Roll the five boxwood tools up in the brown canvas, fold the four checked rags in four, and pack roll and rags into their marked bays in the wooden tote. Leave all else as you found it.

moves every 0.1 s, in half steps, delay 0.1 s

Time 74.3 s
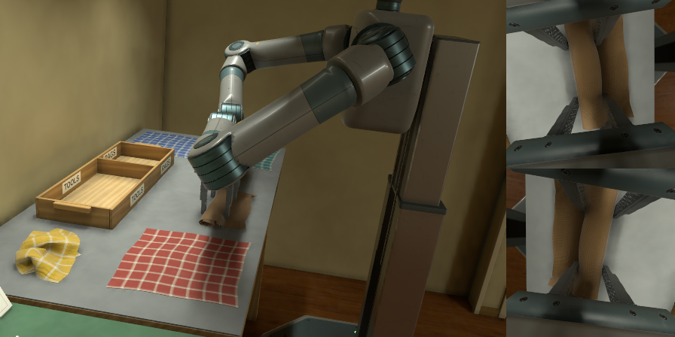C520 R493651595500600501401500513058e497549672 L488651563501600500599499486058e492580478

R501498501500500500497 L501498501500500500497
hold
R501498501499500501497 L503500500499500501497
hold
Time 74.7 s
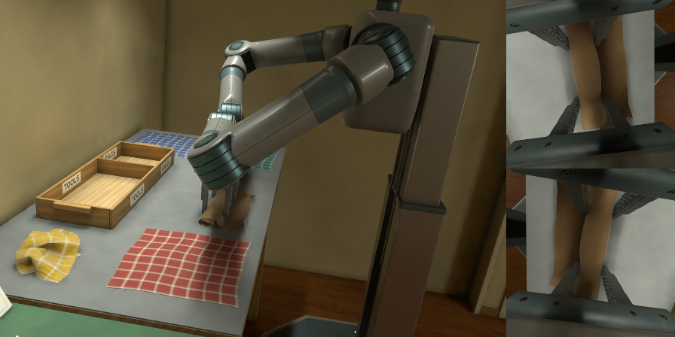C520 R493651595501600501401500513052e497549672 L488651563501600500599499486052e492580479

R503498500500500500497 L503500500500500500497
hold
R501498499500500500497 L501498499500500500497
hold
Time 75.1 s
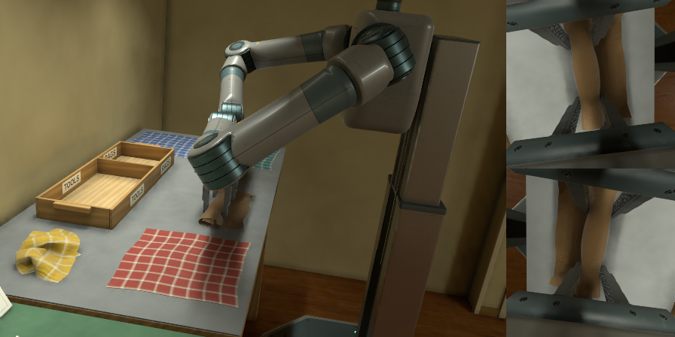C520 R493651595500600500401500513047e497549672 L489651563501600499599499486047e492580479

R501498499500500500497 L500498500501500501497
L501498501
R501500501501500501497 L501498501500500500497
hold
